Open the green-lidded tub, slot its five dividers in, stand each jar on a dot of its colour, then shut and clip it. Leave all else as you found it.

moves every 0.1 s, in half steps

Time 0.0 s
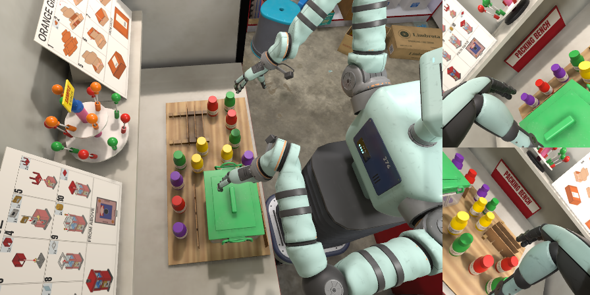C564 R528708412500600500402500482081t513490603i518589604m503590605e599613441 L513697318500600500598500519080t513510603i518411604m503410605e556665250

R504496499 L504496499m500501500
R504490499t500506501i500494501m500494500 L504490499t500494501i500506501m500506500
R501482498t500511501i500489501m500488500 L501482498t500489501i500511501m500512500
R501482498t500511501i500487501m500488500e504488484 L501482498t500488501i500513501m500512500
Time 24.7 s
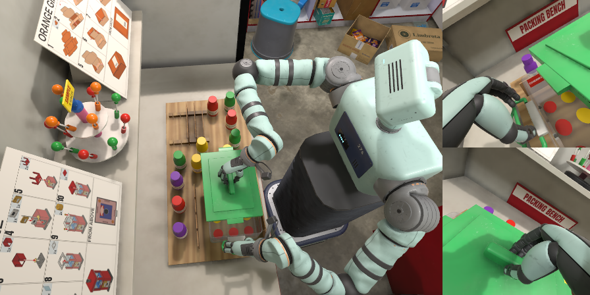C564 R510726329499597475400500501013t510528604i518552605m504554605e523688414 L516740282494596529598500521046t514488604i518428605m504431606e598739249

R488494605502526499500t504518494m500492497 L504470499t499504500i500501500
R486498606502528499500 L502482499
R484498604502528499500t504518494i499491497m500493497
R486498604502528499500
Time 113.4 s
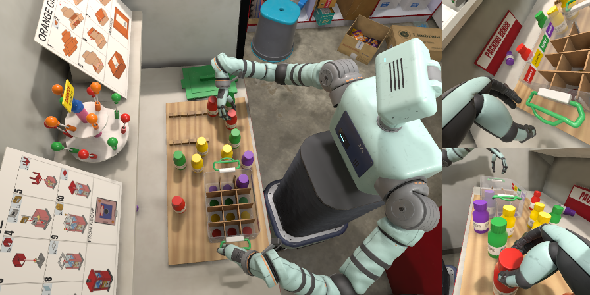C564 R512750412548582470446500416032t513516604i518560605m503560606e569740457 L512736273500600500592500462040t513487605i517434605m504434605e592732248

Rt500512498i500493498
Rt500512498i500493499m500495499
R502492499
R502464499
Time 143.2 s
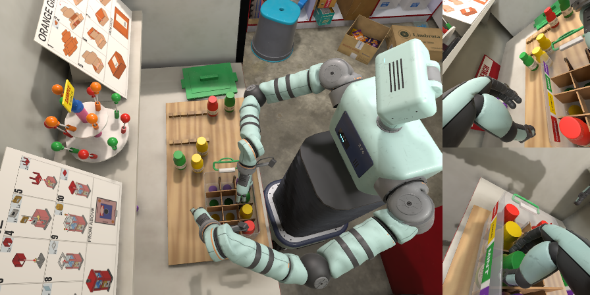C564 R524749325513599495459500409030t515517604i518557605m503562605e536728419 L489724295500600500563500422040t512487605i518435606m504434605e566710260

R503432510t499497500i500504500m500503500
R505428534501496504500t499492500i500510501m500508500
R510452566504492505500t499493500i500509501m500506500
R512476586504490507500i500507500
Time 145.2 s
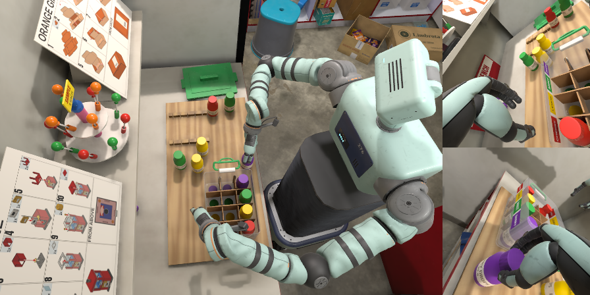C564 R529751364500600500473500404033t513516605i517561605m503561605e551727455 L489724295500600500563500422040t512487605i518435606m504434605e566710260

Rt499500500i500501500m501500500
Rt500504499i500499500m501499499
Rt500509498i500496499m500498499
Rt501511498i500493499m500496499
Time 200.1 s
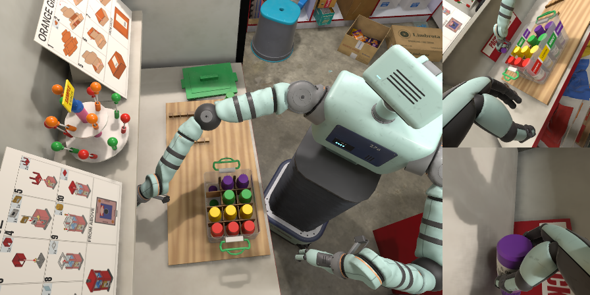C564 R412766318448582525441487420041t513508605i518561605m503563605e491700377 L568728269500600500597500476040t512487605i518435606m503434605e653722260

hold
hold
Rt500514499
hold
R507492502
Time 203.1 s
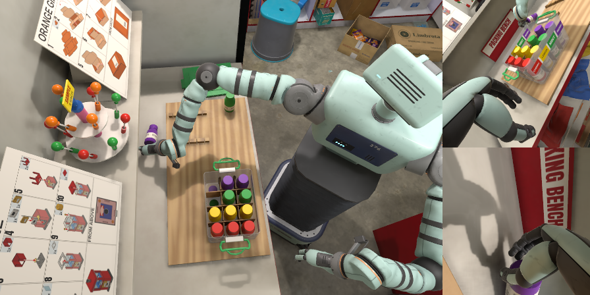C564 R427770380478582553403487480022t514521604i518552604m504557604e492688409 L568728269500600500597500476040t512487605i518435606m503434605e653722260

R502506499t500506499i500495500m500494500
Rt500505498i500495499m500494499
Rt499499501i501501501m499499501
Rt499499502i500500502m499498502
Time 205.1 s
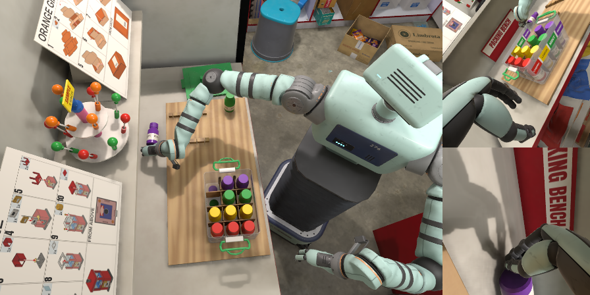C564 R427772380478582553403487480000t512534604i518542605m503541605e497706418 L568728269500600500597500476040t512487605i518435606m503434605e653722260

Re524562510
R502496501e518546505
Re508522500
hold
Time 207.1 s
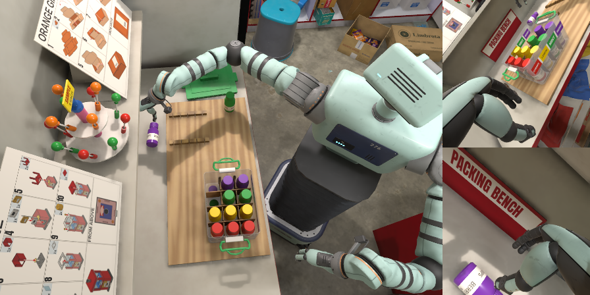C564 R428740398494598482401492493052t512507605i517571606m503572605e515701448 L568728269500600500597500476040t512487605i518435606m503434605e653722260

R504526543467504493500
R505536538467502493500
R504548530467502495500
R503560524467502495500
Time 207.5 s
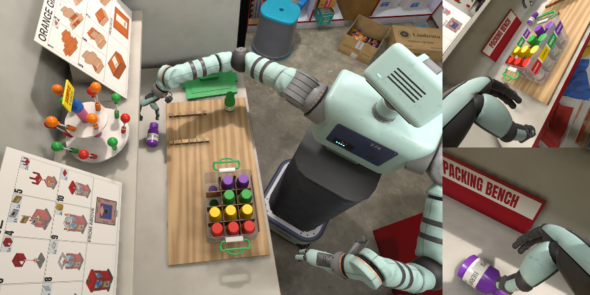C564 R428750405498591458400496497052t512507605i517571606m503572605e522712450 L568728269500600500597500476040t512487605i518435606m504434605e653722260

R501570518467502493500
R501572512469502494500
R504546505482502497500
hold
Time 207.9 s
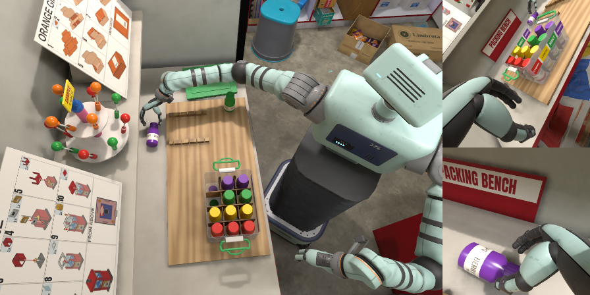C564 R428762407501581442400500498052t512507605i517571606m503572605e524724445 L568728269500600500597500476040t512487605i518435606m503434605e653722260

R504496501
hold
R502498501
R501520504
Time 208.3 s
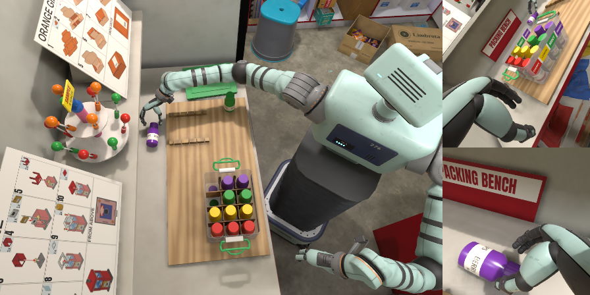C564 R428763407501582442400500498052t512507605i517571606m503572605e524724445 L568728269500600500597500476040t512487605i518435606m503434605e653722260

R504540505
R504534505
R503516503
R504504501
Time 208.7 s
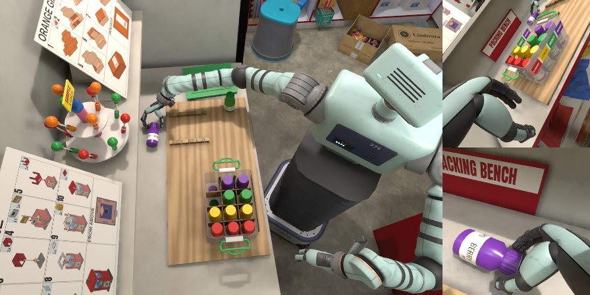C564 R428770408501582442400500498052t512507605i517571606m503572605e524728443 L568728269500600500597500476040t512487605i518435606m503434605e653722260

hold
hold
hold
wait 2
R500496500
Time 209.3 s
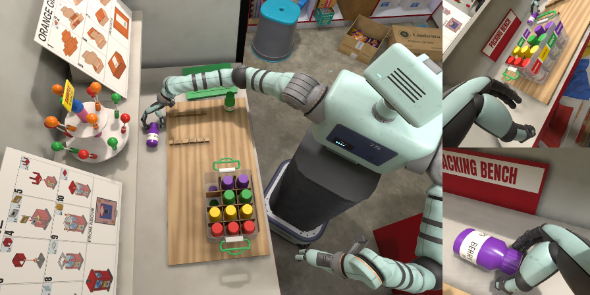C564 R429770408501582442400500498052t512507605i517571606m503572605e524728442 L568728269500600500597500476040t512487605i518435606m503434605e653722260

hold
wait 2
Rt501505500i500497500m500495500
hold
Rt500505500i500497500m500495500
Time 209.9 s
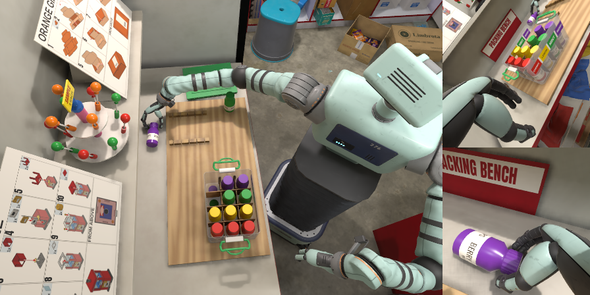C564 R428770408501582442400500498046t513510605i517569606m503568605e524728442 L568728269500600500597500476040t512487605i518435606m503434605e653722260

Rt500504500i500496500m500495500
Rt500504500i500495500m500495500
Rt500504500i500495500m500495500
Rt500504500i500494500m500495500
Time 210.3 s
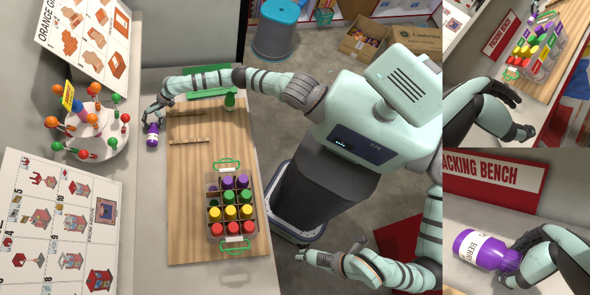C564 R428770408501582442400500498036t513515605i517564606m503563605e524728442 L568728269500600500597500476040t512487605i518435606m503434605e653722260

Rt500504500i500493500m500495500
Rt500499500i500493500m501500500
Rt500503499i500497499m501500500
Rt500508498i500496498m500499499
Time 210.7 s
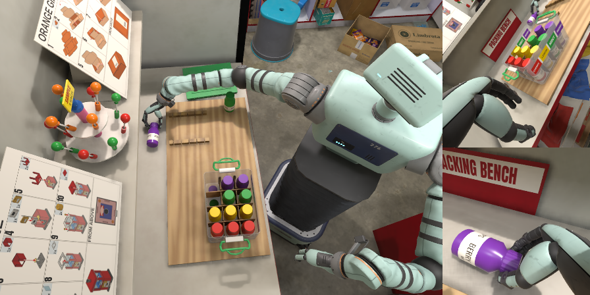C564 R428770408501582442400500498033t513514605i517559606m504561605e524728442 L568728269500600500597500476040t512487605i518435606m503434605e653722260

Rt500510498m500498499
hold
Rt501507499i500495499
R503488497508500500500
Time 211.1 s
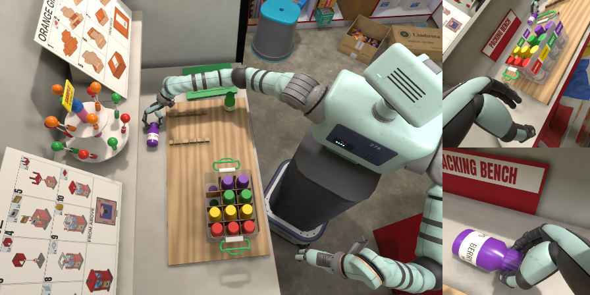C564 R428770408501582442400500498032t512517604i517561605m504561605e524728442 L568728269500600500597500476040t512487605i518435606m503434605e653722260

R504476493523500500500
R504468486532498501500
R503468482534498501500
R503470482534500501500
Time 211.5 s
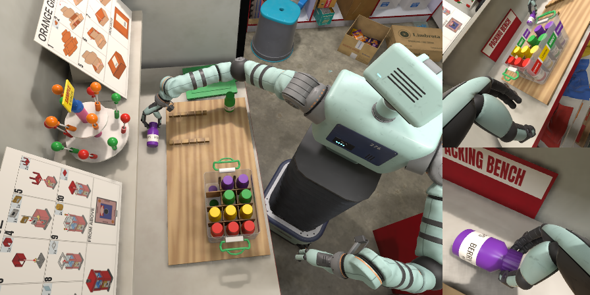C564 R428766405501592461400500498032t513516604i518561605m504561605e522719446 L568728269500600500597500476040t512487605i518435606m503434605e653722260

R503470480534500501500
R502472479535500500500
R504474478535500500500
R504474476534500501500
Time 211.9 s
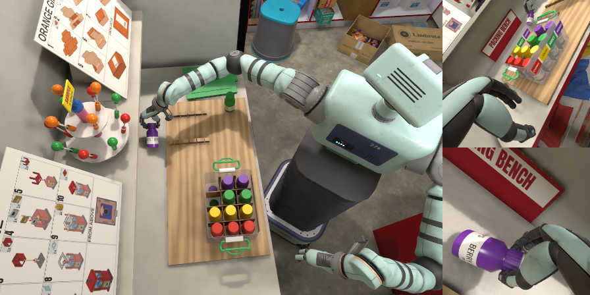C564 R429761402500599484400500498032t513517604i518561605m504560605e516710446 L568728269500600500597500476040t512487605i518435606m503434605e653722260

R503476474534498501500
R503478474535498500500
R502480472535500500500
R504482472534500501500
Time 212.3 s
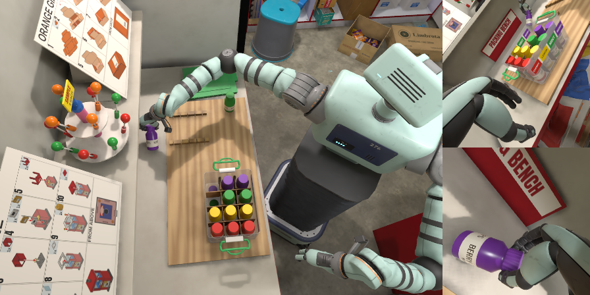C564 R429757397500599514400500498031t513517604i518561605m504560605e509703440 L568728269500600500597500476040t512487605i518435606m503434605e653722260

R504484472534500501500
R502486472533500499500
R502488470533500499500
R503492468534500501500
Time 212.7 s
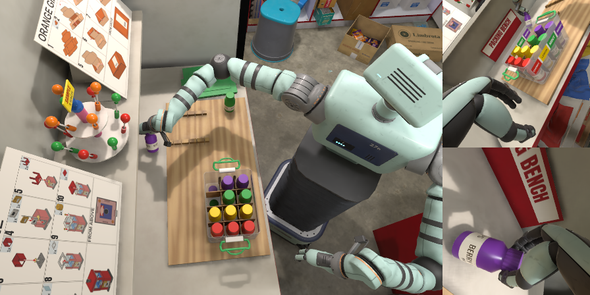C564 R429754391500592540400501498031t513517604i518561605m504560605e501701430 L568728269500600500597500476040t512487605i518435606m503434605e653722260

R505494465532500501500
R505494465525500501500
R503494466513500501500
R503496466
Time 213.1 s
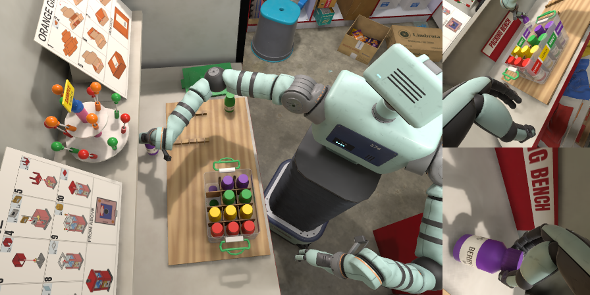C564 R429753384499583556400500498031t513517604i518561605m504560605e497706419 L568728269500600500597500476040t512487605i518435606m503434605e653722260

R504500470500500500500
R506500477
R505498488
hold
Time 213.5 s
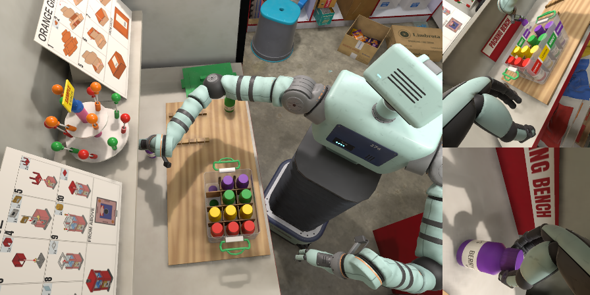C564 R429754378499583556400500498031t513517604i518561605m504560605e496708415 L568728269500600500597500476040t512487605i518435606m503434605e653722260

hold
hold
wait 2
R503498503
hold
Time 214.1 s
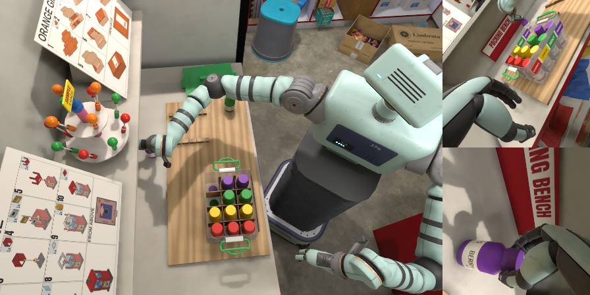C564 R429754378499583556400500498031t513517604i518561605m504560605e497708415 L568728269500600500597500476040t512487605i518435606m503434605e653722260

hold
Rt502507499
hold
Rt501504500i500497500
Rt499500500i500499500m500499500
Rt500499500i500501500m500501500
Rt500498500i500502500m500502500
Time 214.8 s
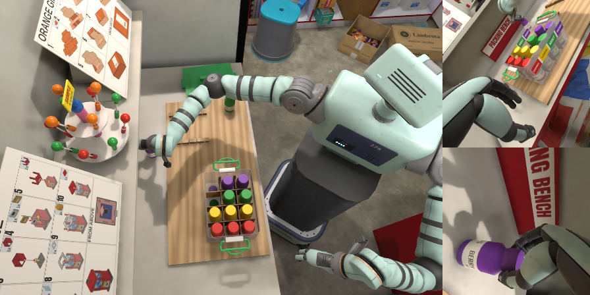C564 R429754379499583556400500498033t512515604i518561605m504559605e497708415 L568728269500600500597500476040t512487605i518435606m503434605e653722260

R502496499t500498500i500503500m500503500
R505494495t500497500i500503500m500504500
R506494490502500501500t500495500i500506500m500507500
R505494488
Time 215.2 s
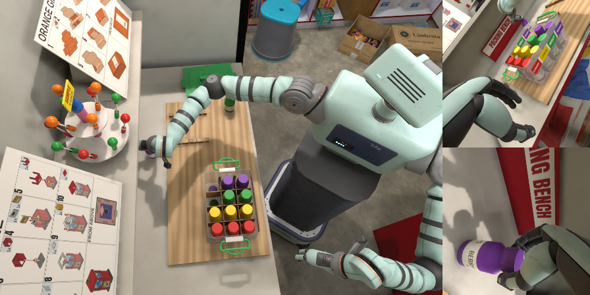C564 R429754377499582557400500498040t512512604i518565605m504564605e496709414 L568728269500600500597500476040t512487605i518435606m503434605e653722260

R504494491m500504500
R503496497m500502501
hold
hold
R504496499t501504500i500497500m500497500
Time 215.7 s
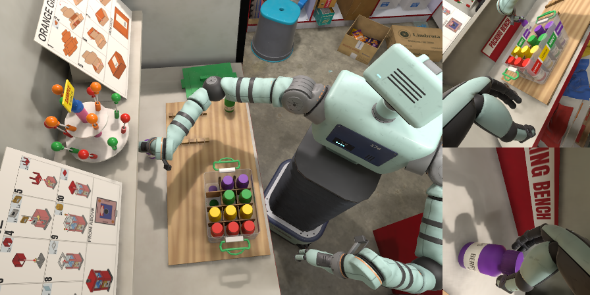C564 R429754376499582557400500498047t512510604i518569605m504569606e496709413 L568728269500600500597500476040t512487605i518435606m503434605e653722260

R506494498t501506500i500495500m500495500
R506494498i500495500m500495500
R504496499498498499500t500504500i500495500m500495500
Rt500504500i500495500m500495500
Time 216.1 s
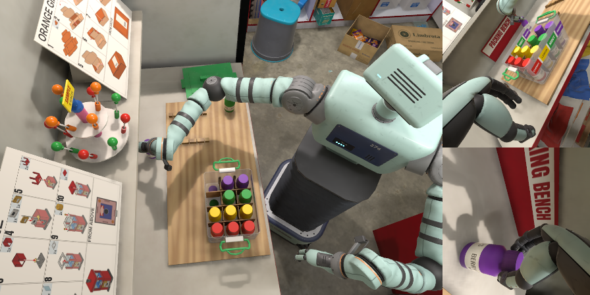C564 R430754376499583556400500498036t513515604i518563605m504564606e496709413 L568728269500600500597500476040t512487605i518435606m503434605e653722260

Ri500495500m500494500
Rt500501500i500495500m500494500
Rt500502500i500499500m500499500
Rt500507499i500498499m500499499
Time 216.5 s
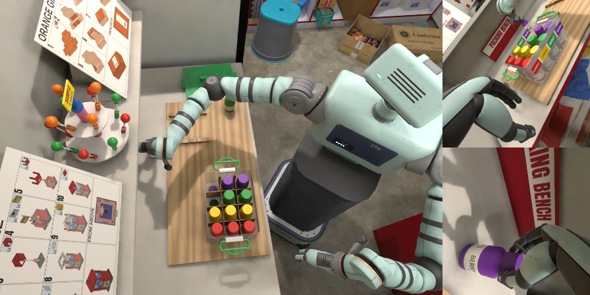C564 R430754376499583556400501497032t513515605i518559606m504560606e496709413 L568728269500600500597500476040t512487605i518435606m503434605e653722260

R502492501t501512498i500496499m500498498
R504474501i500495499
R510454499501498502500t500511498i500493499m500495499
R528456490501486502500m500494499
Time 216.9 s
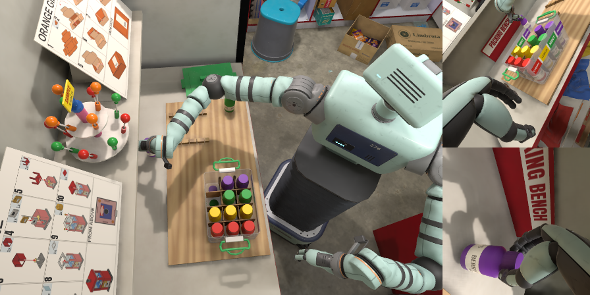C564 R430749375498583556400500497030t513518604i518560605m504561605e496707414 L568728269500600500597500476040t512487605i518435606m503434605e653722260

R546468481500474500500
R556480478500468500500
R560492477500466500500
R560496477499466498500
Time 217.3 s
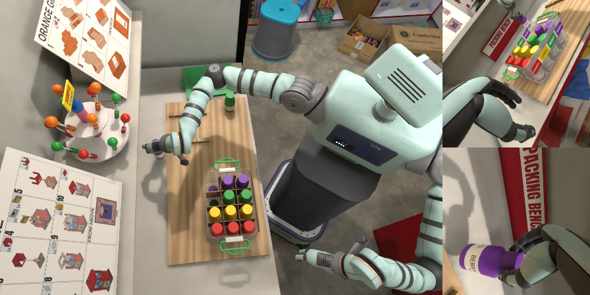C564 R439745371487583555403499477030t513517604i518559605m503560606e498702422 L568728269500600500597500476040t512487605i518435606m503434605e653722260

R558496477499466498500
R560498477500464500500
R560498477500464500500
R560496477499464498500
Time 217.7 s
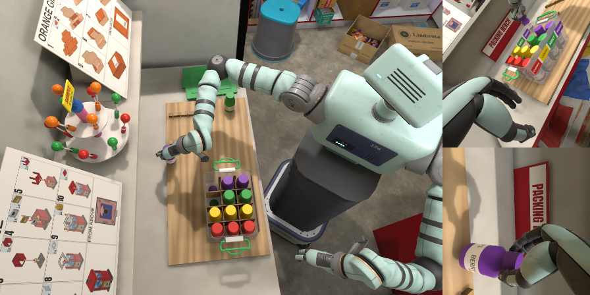C564 R453746365471582548414500449030t513517604i518559605m503560606e500698429 L568728269500600500597500476040t512487605i518435606m503434605e653722260

R556496478499468498500
R536498488500480500500
hold
hold
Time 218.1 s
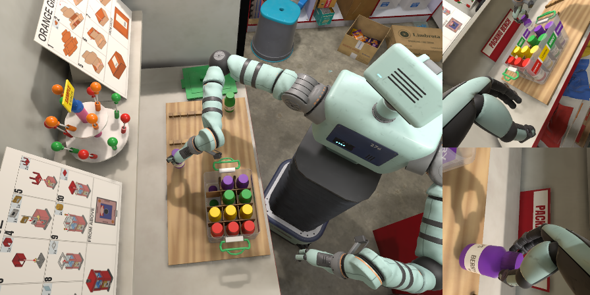C564 R461746362463582543424500435030t513517604i518559605m503560606e502696431 L568728269500600500597500476040t512487605i518435606m503434605e653722260

hold
hold
R502494499
R503494497 B500500498
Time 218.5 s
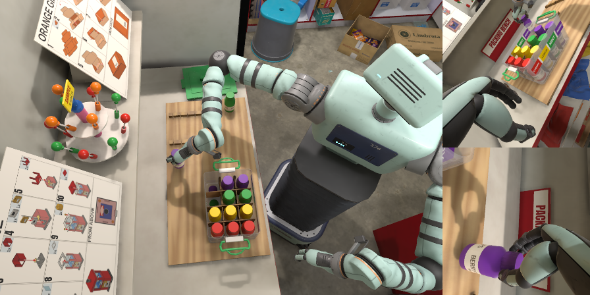C564 R460746362464583543424500436030t513517604i518559605m503560606e502696431 L568728269500600500597500476040t512487605i518435606m503434605e653722260

R502496493500498500500 B500500497
R502496491 B500501496
R504496491500498500500 B500501494
R504494486 B500501493
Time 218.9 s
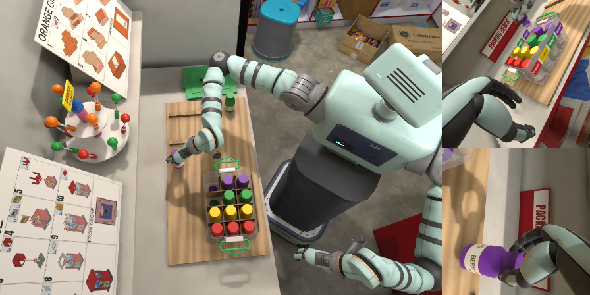C564 R460746362464583543423500436030t513517604i518559605m503560606e502697431 L567728270500600500597500475040t512487605i518435606m503434605e651722259

R502494485500496500500 B500501492
R503496482 B500501491
R502496479500496500500 B501502490
R502496477500494500500 B501502489
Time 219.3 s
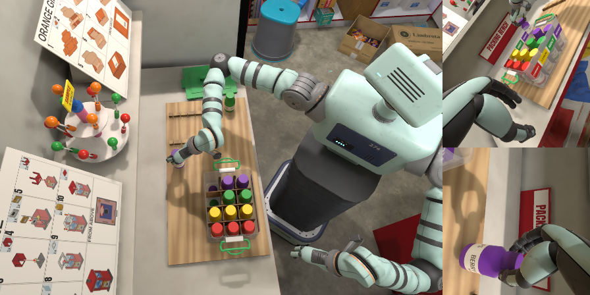C564 R460746361464583544423501436030t513517604i518559605m503560606e502699431 L565728271500600500596500472040t512487605i518435606m503434605e649722258

R503496474498494501500 B500502488
R503496474498494501500 B500502487
R502494472500494500500 B500502485
R503496468500494500500 B500502484
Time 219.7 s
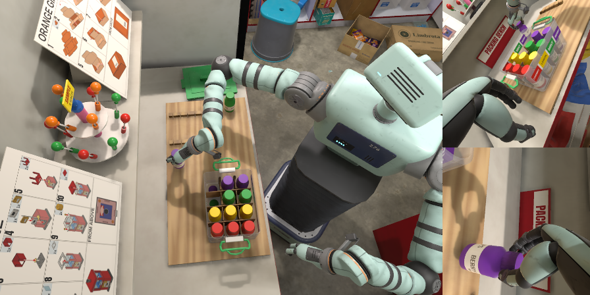C564 R460746361464583543424501435030t513517604i518559605m503560606e504703431 L561728273500600500595500468040t512487605i518435606m503434605e645722257

R503496466500494500500 B500502484
R502496464501492502500 B501502483
R502496462499492502500 B501503482
R502496462498492501500 B500503481
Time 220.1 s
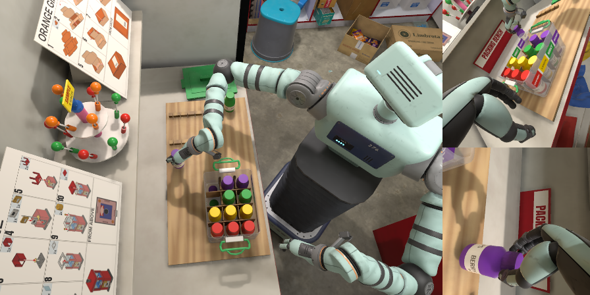C564 R460746361464583543424500435030t513517604i518559605m503560606e506708431 L557728276500600500593500463040t512487605i518435606m503434605e639722255

R503494460500492500500 B500503481
R505494459500492500500 B501503480
R504496457500492500500 B501503479
R501496454500490500500 B500503478
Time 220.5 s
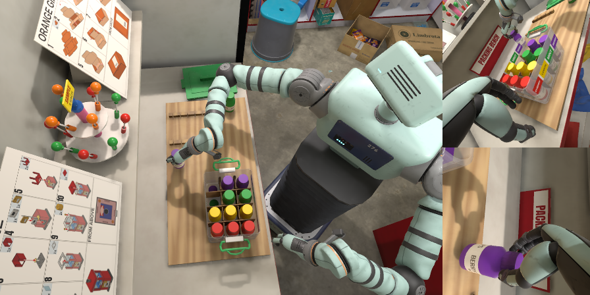C564 R460746361464583543423500436030t513517604i518559605m503560606e508712430 L552728279500600500590500457040t512487605i518435606m503434605e633722253

R501496454500490500500 B500503478
R504494455498490501500 B501503478
R503494453498490501500 B501503477
R502496449500490500500 B500504477
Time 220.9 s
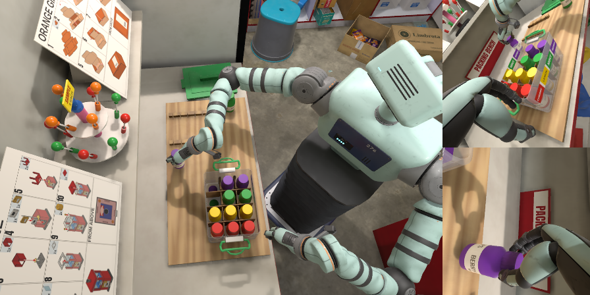C564 R460746361464583543424500435030t513517604i518559605m503560606e511715429 L546728284500600500587500451040t512487605i518435606m503434605e625722252

R502496449500490500500 B500504476
R505496451498490501500 B501503476
R505496451498490501500 B501503476
R502496449501490502500 B500504476
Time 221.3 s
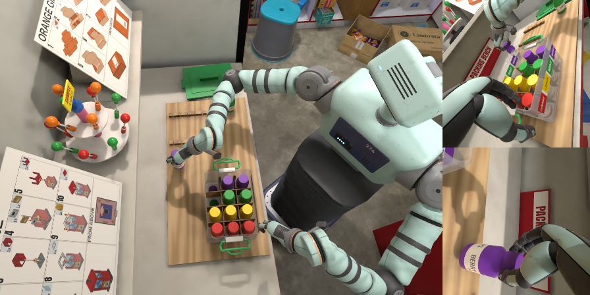C564 R460746361464583543424500435030t513517604i518559605m503560606e514718428 L541728288500600500583500445040t512487605i518435606m503434605e618722251

R502494449501490502500 B500504476
R504494449500490500500 B501503476
R504496449500490500500 B501503476
R503498451500490500500 B501504476
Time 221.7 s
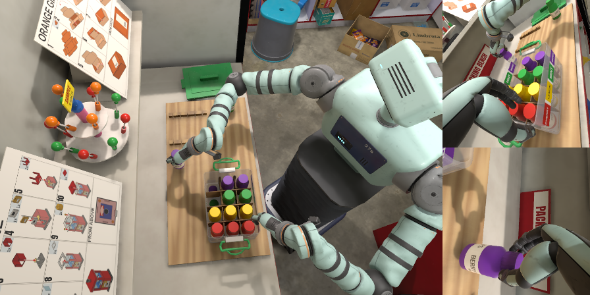C564 R460746361464583543424501435030t513517604i518559605m503560606e518720426 L537728294500600500579500439040t512487605i518435606m503434605e610722251

R503496451498490501500 B501504476
R502494449498490501500 B500503476
R503494451500490500500 B500503477
R503494453500490500500 B501503477
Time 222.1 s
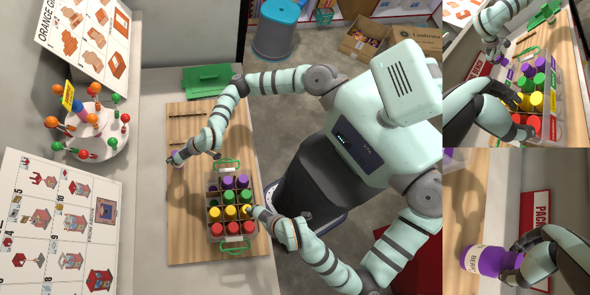C564 R460746361464583543424501435030t513517604i518559605m503560606e521721425 L532728300500600500574500433040t512487605i518435606m503434605e602722251

R503496453501492502500 B501503477
R502498456501492502500e489496468 B500503478
R502496456498490501500 B500504479
R503494458498490501500 B500503480
